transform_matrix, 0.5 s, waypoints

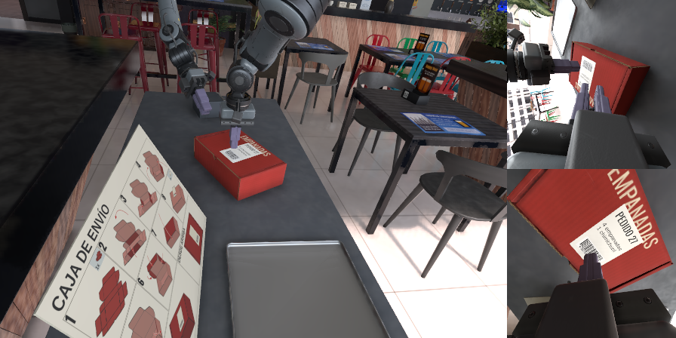R 338 -71 122, 1 5 -100, 99 -16 0, 0. L 284 72 172, 22 -78 -59, -16 57 -81, 12. Base. Camera 52 -827 566, 36 75 -55, 93 -36 12
right matrix: 0.156 0.988 0.012 0.338 0.986 -0.157 0.051 -0.071 0.053 0.004 -0.999 0.122; gripper: 0.000
left matrix: -0.961 -0.163 0.223 0.284 -0.276 0.566 -0.777 0.072 0.000 -0.808 -0.589 0.172; gripper: 0.012
base: 0.000 0.000 0.000

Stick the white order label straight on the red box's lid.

right matrix: 0.151 0.988 0.008 0.343 0.987 -0.152 0.056 -0.094 0.057 -0.001 -0.998 0.139; gripper: 0.040
left matrix: -0.961 -0.160 0.225 0.283 -0.277 0.564 -0.778 0.072 -0.003 -0.810 -0.587 0.176; gripper: 0.052
